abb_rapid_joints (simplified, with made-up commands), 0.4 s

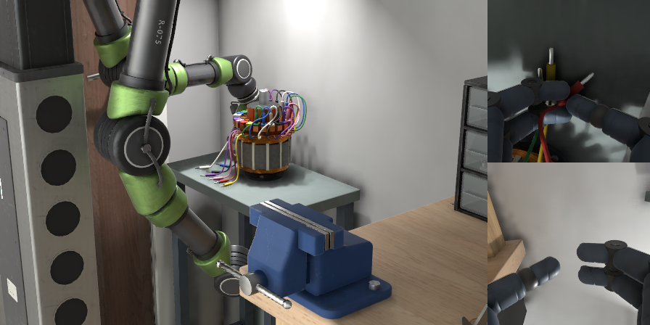R joints 4 -22 62 -141 -57 66, 391 -283 -2, 100 7 0, -7 100 1, 14, tips 0 -16 130, 12 15 131, -12 15 131. L joints 11 15 72 12 -58 164, 579 298 8, -17 -6 -98, 98 -5 -17, 0, tips 0 7 129, 12 -8 131, -12 -4 130. Torso joints 665. Base. Camera -619 -1354 672, 55 77 -32, 81 -59 -1
T_ROB_R: MoveAbsJ [4.4,-22.3,62.1,-141.0,-56.8,66.4], v10, fine, tool0;
T_ROB_R: g_MoveTo 14.4;
T_ROB_R: Set_thumb [0.0,-16.3,129.9];
T_ROB_R: Set_index [11.5,15.4,130.7];
T_ROB_R: Set_middle [-11.5,15.1,130.6];
T_ROB_L: MoveAbsJ [11.4,15.3,71.6,11.7,-58.3,163.8], v10, fine, tool0;
T_ROB_L: g_MoveTo 0.0;
T_ROB_L: Set_thumb [0.0,6.8,128.6];
T_ROB_L: Set_index [11.5,-7.9,130.9];
T_ROB_L: Set_middle [-11.5,-3.6,130.1];
Set_torso [665.5];
Set_base [0.0,0.0,0.0];

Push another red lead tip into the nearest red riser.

T_ROB_R: MoveAbsJ [4.4,-22.3,62.2,-141.0,-56.8,66.4], v10, fine, tool0;
T_ROB_R: Set_thumb [0.0,-16.2,130.0];
T_ROB_R: Set_index [11.5,15.3,130.8];
T_ROB_R: Set_middle [-11.5,15.2,130.7];
T_ROB_L: MoveAbsJ [11.5,17.1,68.8,12.4,-59.9,163.4], v30, fine, tool0;
T_ROB_L: Set_thumb [0.0,3.8,127.1];
T_ROB_L: Set_index [11.5,-4.4,130.0];
T_ROB_L: Set_middle [-11.5,-2.3,129.3];
Set_base [-0.1,0.0,0.0];
